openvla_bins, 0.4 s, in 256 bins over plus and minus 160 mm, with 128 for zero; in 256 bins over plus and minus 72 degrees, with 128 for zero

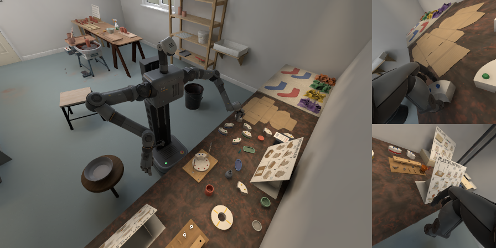R -226 287 985, -3 69 72, -12 72 -69, 31, tips 17 14 123, 26 78 125, 6 43 75, -13 40 67. L 548 -72 1609, -4 70 72, -74 45 -49, 32, tips 16 -13 124, 26 -79 125, 6 -44 75, -13 -40 67. Base. Camera 1859, 4 -69 -72

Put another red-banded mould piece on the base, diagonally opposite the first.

128 128 128 128 128 128 82 128 128 128 128 128 128 128 128 128 128 128 128 128 128 128 128 128 128 33 128 117 128 127 139 129 128 128 128 128 128 128 128 128 128
